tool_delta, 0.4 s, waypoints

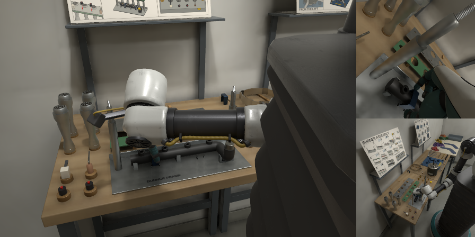R -69 355 544, 19 98 6, -29 0 96, 28, tips 15 17 124, 15 76 125, 6 44 74, -10 40 66, -21 39 60. Base. Camera 393, -1 44 90, 100 2 0

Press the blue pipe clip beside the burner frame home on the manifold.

R500499500500500500492t500505500i500495500m500500500r500500499l500500500 B500500500
